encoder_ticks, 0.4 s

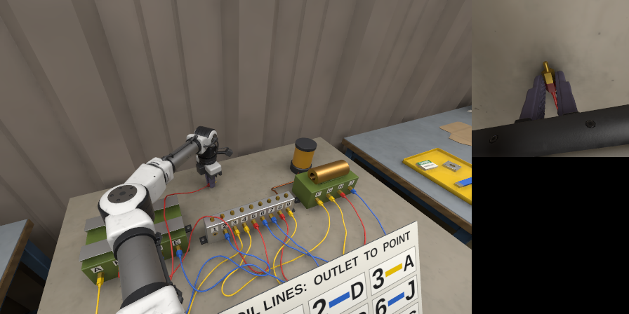R joints -16 86 94 62 -88 -84 29, 869 -171 14, 1 -1 -100, -97 -25 0, 15. Torso joints 673. Base. Camera 250 -32 628, 74 -30 -61, -37 -93 0
1862,3024,3120,2759,1042,1098,2379,15,673,0,0,2048

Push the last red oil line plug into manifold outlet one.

1855,3059,3085,2775,1028,1051,2356,0,673,0,0,2048
